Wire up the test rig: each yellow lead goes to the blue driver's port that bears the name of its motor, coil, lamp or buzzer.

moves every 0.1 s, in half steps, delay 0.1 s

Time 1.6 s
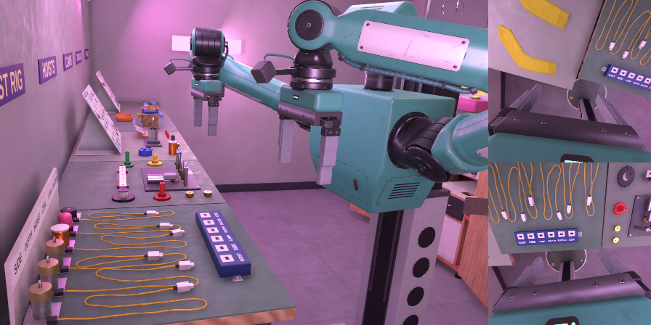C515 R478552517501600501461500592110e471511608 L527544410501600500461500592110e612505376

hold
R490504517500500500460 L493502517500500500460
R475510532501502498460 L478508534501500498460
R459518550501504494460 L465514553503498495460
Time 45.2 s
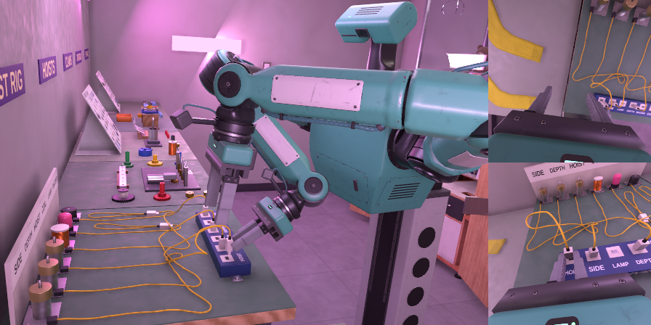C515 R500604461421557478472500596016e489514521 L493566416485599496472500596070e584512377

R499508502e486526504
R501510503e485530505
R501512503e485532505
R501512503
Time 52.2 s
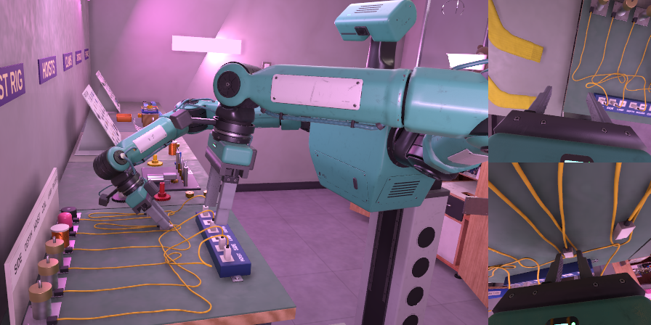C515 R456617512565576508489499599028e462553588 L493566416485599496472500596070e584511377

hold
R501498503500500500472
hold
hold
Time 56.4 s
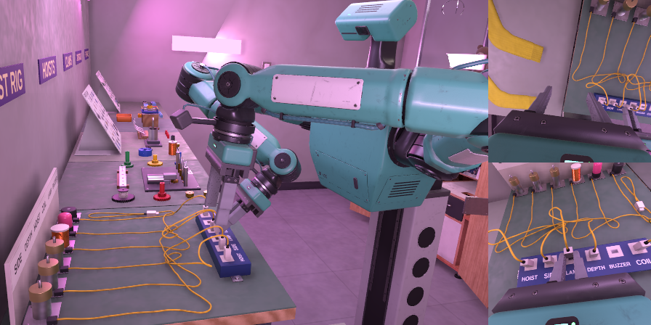C515 R492604485431570480472500596016e469523551 L493566416485599496472500596070e584511377

R502512504
R502510504499500502500
R501510503
R501510503
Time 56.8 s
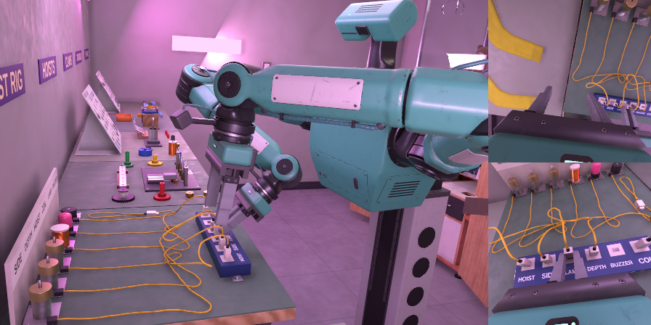C515 R492607485429568480473500596016e470525549 L493566416485599496472500596070e584511377

R501514503
R501518503
R501524503
R501528503
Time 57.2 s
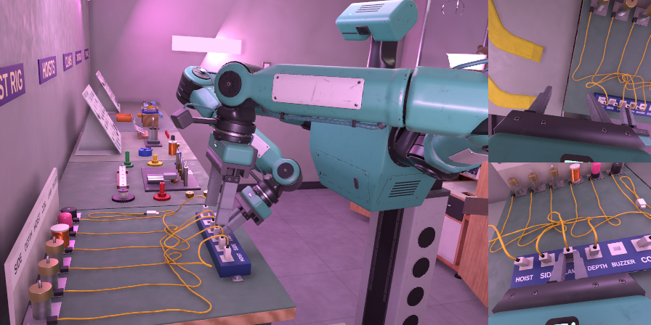C515 R492609485428566480473500596016e470526548 L493566416485599496472500596070e584511377

R499522502
hold
R498510503
R498500503
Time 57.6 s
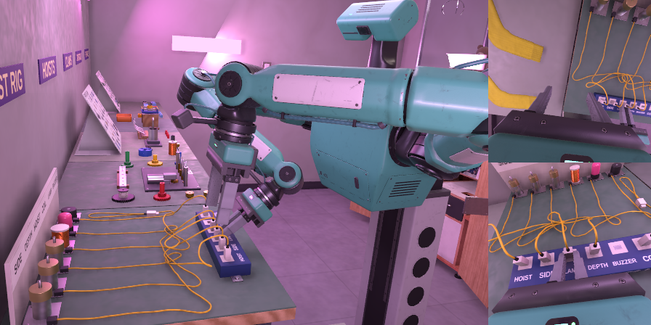C515 R492609485427565480473500596016e470527546 L493566416485599496472500596070e584511377

R498498503
hold
hold
hold
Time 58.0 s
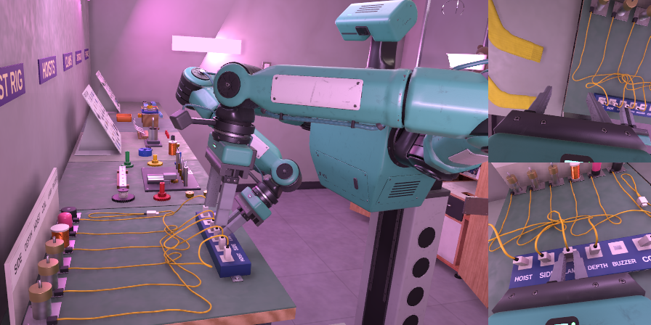C515 R492609485429567480473500596016e469527548 L493566416485599496472500596070e584511377

R499506502
R499512502
R499520502
R499526502
R498528503
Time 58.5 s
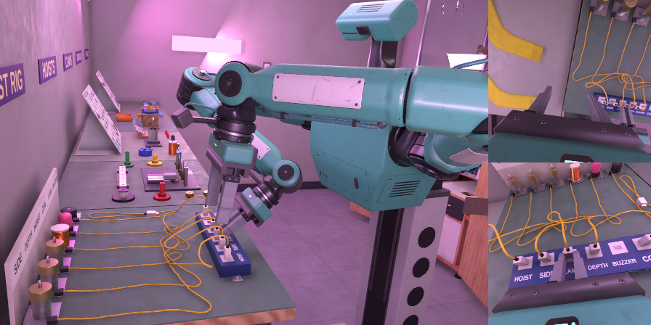C515 R492609485427566480473500596016e470527547 L493566416485599496472500596070e584511377

R498524503
R496512502
R498500503
R498496503
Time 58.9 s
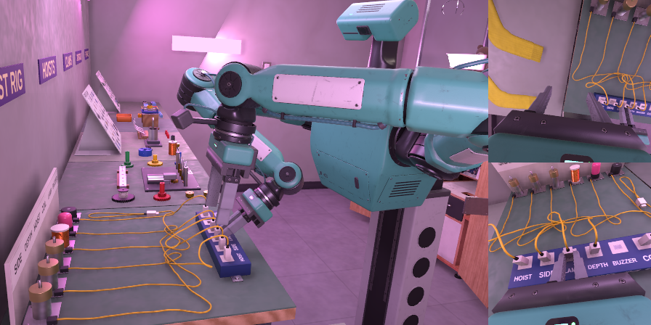C515 R493610485427565479473500596016e470527546 L493566416485599496472500596070e584511377

hold
hold
hold
R499496502499500502512
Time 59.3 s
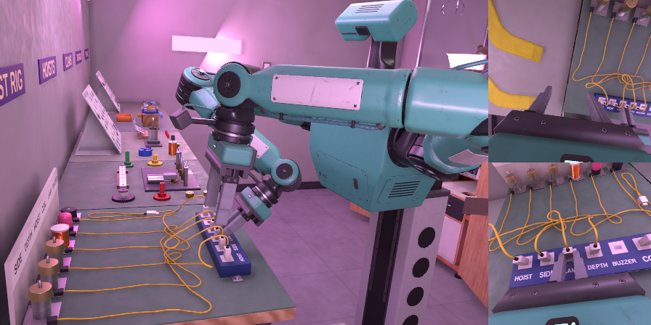C515 R492609485429568480472500596016e469527548 L493566416485599496472500596070e584511377

hold
hold
R501500503
R501496503
R504480505
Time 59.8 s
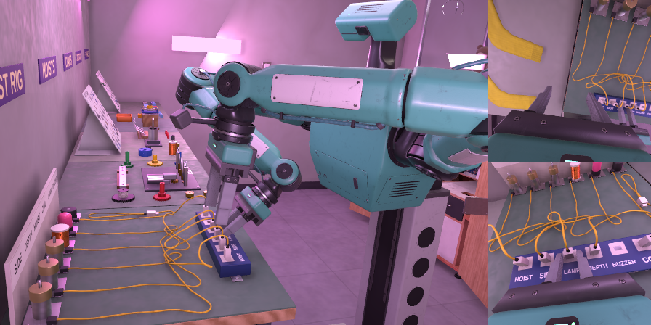C515 R492609485429567480472500596028e469526548 L493566416485599496472500596070e584511377

R504462509501500498500
R500446516503502488500
R491440523506502478500
R481442533506502469500
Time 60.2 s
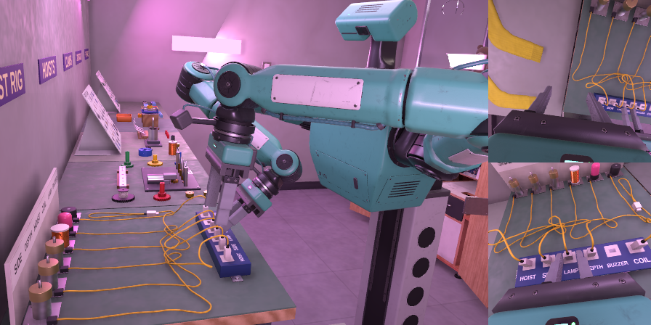C515 R492604486430568480473500596028e469522552 L493566416485599496472500596070e584511377

R472448537507502465500
R465456540508502463500
R460464542508502463500
R455472541508502463500
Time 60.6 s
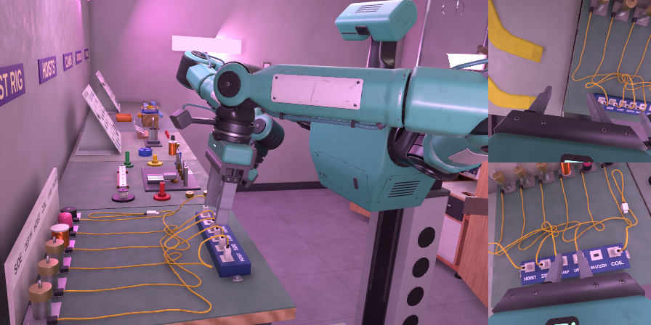C515 R487592493450585486474501597028e466515574 L493566416485599496472500596070e584511377

R453478542508502463500
R451482545508502463500
R450486547508504463500
R449492544509504464500
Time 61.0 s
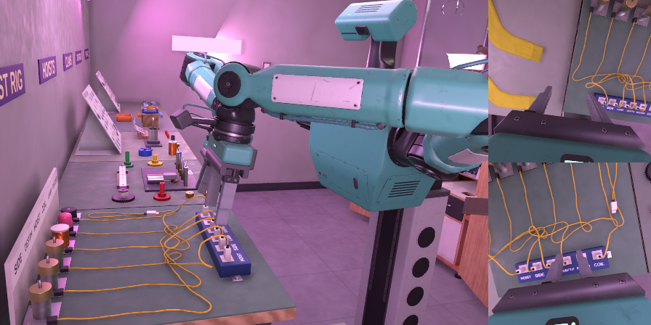C515 R477587502474596491476503597028e466517594 L493566416485599496472500596070e584511377

R450494543509502464500e503520543
R449500544509502464500e502522533
R447504543508502463500e499528525
R447508543508502463500e497528512
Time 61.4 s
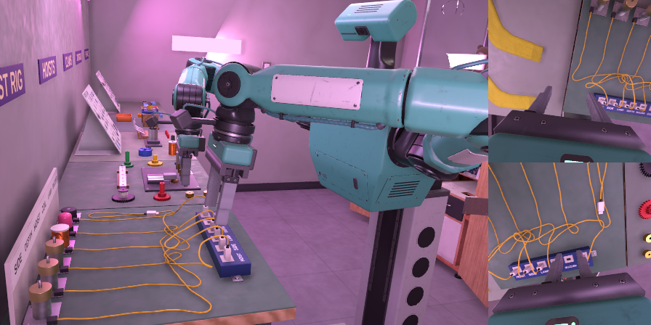C515 R466586511501600498479502598028e466521605 L493566416485599496472500596070e584511377

R448510542509502464500e495532504
R451514541509502464500e493534496
R452520539508502466500e492532486
R452526539508502466500
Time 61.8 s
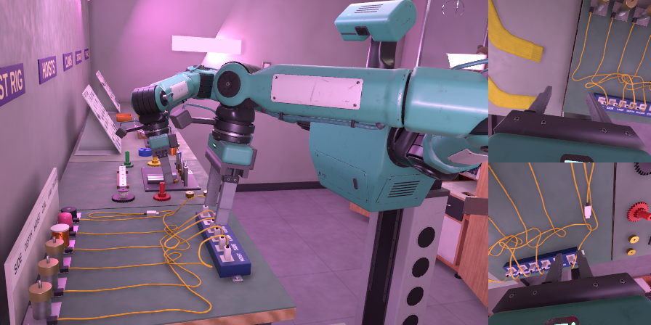C515 R455588520528596503481502598028e466528607 L493566416485599496472500596070e584511377

R456532537509502464500
R458538533508502463500
R462544529508502466500
R473550523508502470500
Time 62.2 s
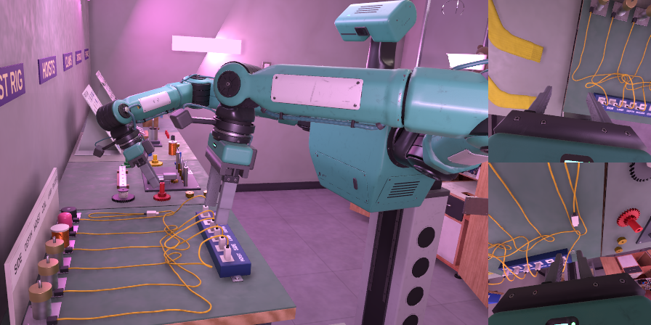C515 R445595527553584508483501599028e464536602 L493566416485599496472500596070e584511377

R481552517506502473500
R490548510505502484500
R496538507501500494500
R501520503
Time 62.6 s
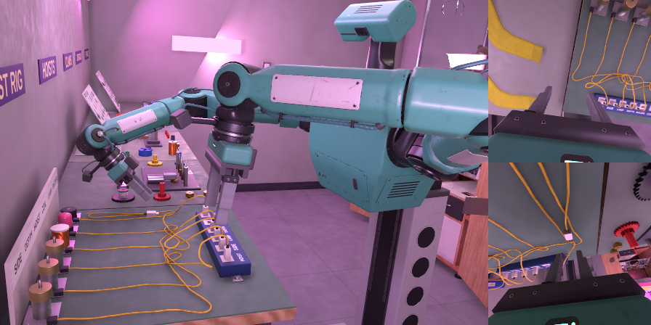C515 R440606531568572510485500599028e462545594 L493566416485599496472500596070e584511377

hold
hold
hold
hold
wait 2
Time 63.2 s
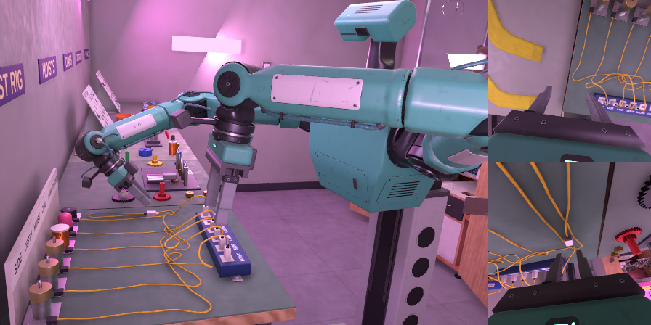C515 R440609531568572511485500599028e462547593 L493566416485599496472500596070e584511377

R503500499
hold
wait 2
R509510505
R517524507501500498500e502508501
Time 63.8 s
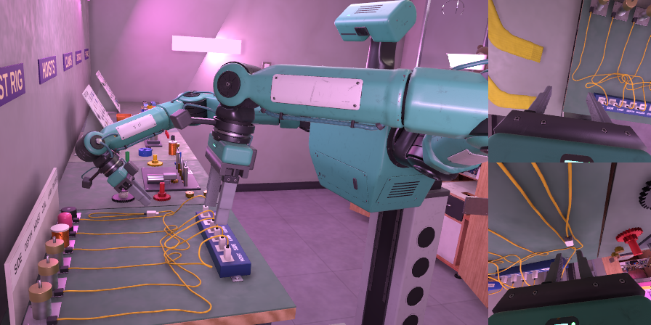C515 R440609531568572511485500599028e462547593 L493566416485599496472500596070e584511377

R514532508
R509528505
R503522502
R503514502
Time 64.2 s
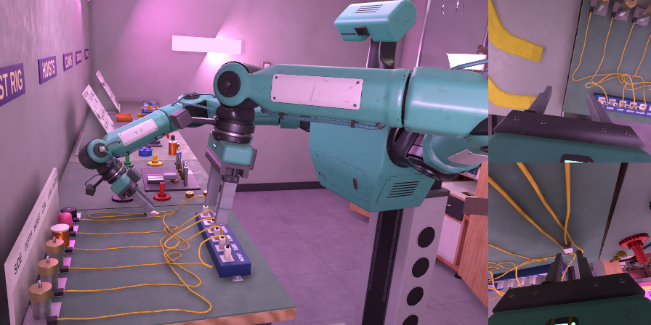C515 R442615532569571511485500599028e462549594 L493566416485599496472500596070e584511377

R502506501
R502502501
hold
hold
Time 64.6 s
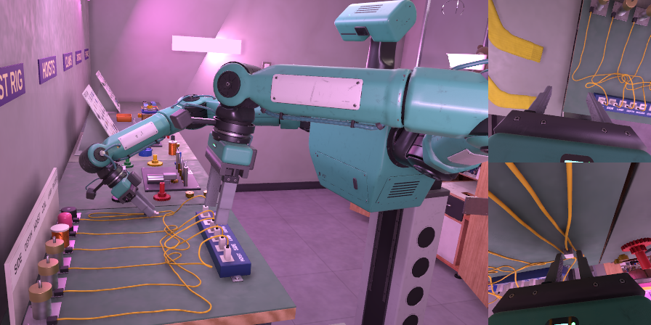C515 R442617532569572511485500599028e462550594 L493566416485599496472500596070e584511377

R503498502500500500472
hold
R502498501
hold
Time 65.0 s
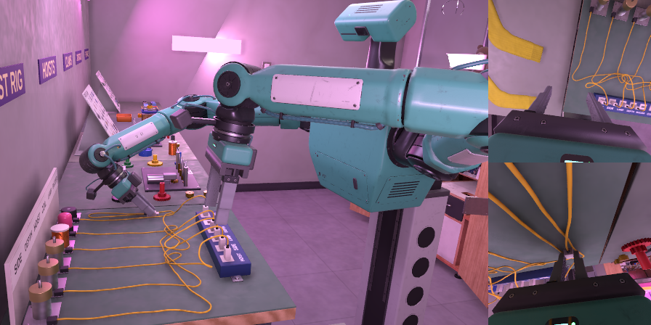C515 R442617532569571511485500599016e463550594 L493566416485599496472500596070e584511377

R502496501
R503482502
R504464500498500503500
R508452498496500514500
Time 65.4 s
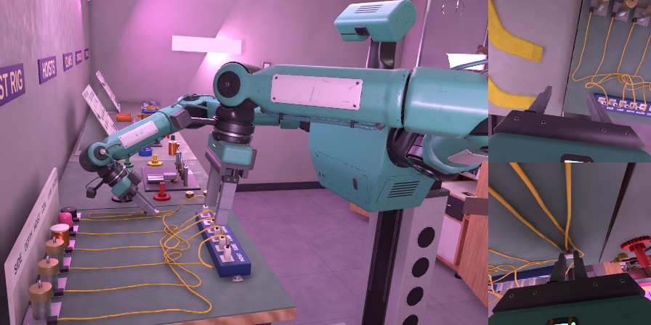C515 R442615532569572511485500599016e463550594 L493566416485599496472500596070e584511377

R512448495495498525500
R515446495493498533500
R521448491491498536500e509450544
R525452489491498536500e511452541
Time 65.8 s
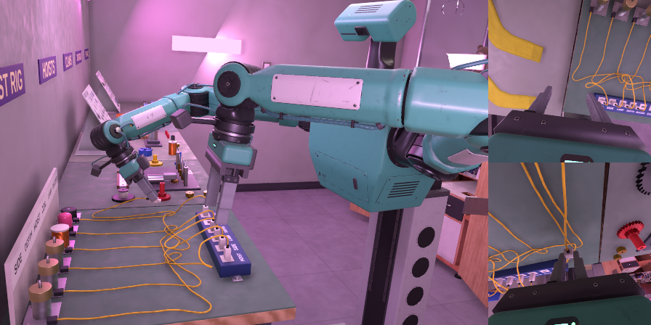C515 R444605531554584508483501599016e463542602 L493566416485599496472500596070e584511377

R529456486491498536500
R531462486491498536500
R535464483493498535500
R539468481493498535500
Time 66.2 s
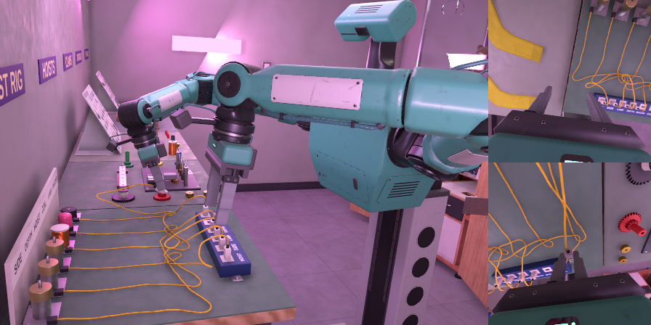C515 R450596528530595503481502598016e466532611 L493566416485599496472500596070e584511377

R542474480492498534500
R543478481491498536500
R544482479492498537500
R545486478492498537500e503472495
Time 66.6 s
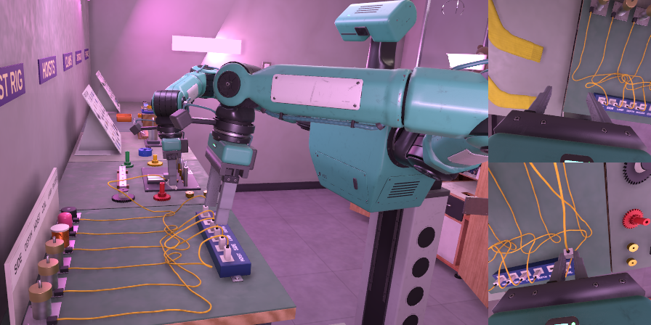C515 R459591523504600498479503598016e468527616 L493566416485599496472500596070e584511377

R546490476492498534500
R547494479492498534500
R548500477492496537500
R548504477492496537500
